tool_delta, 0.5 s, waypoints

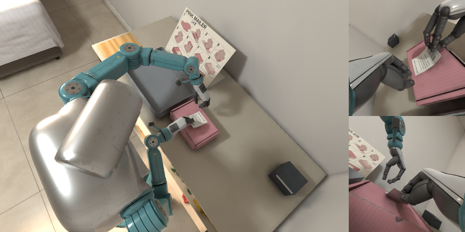R 151 847 403, 66 60 45, 56 -79 22, 0, tips 16 38 124, 21 49 125, 4 52 125. L 205 842 505, 0 100 0, -74 0 67, 12, tips 15 -33 124, 21 -60 126, 4 -60 125. Base. Camera 1767, 8 89 45, 100 -9 0

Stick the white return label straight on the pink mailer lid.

R498483508511500500500t504507498i499494498m499498499 L527446532500499500499t500500500i500500499m500500500 B500500500
